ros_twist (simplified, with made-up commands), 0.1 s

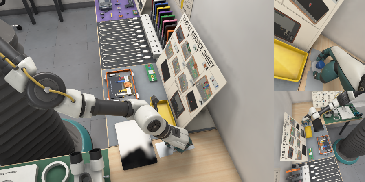R 307 -711 776, 0 0 -100, 62 -78 0, 36, tips 15 23 124, 23 73 125, 7 74 125, -10 41 63, -21 40 56. Base. Camera -60 -851 1541, 48 43 -77, 65 -76 -2

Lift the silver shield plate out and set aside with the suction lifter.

twist: {linear: {x: 0.009, y: -0.009, z: 0.073}, angular: {x: 0.00, y: 0.00, z: 0.00}}
gripper: {position: 0.027}
thumb: {thumb_x: 0.009, thumb_y: 0.029, thumb_z: -0.004}
index: {index_x: 0.004, index_y: -0.010, index_z: 0.000}
middle: {middle_x: 0.000, middle_y: -0.009, middle_z: -0.008}
ring: {ring_x: 0.001, ring_y: 0.007, ring_z: -0.013}
little: {little_x: -0.004, little_y: 0.011, little_z: -0.013}
cmd_vel: {linear: {x: 0.000, y: 0.000}, angular: {z: 0.00}}
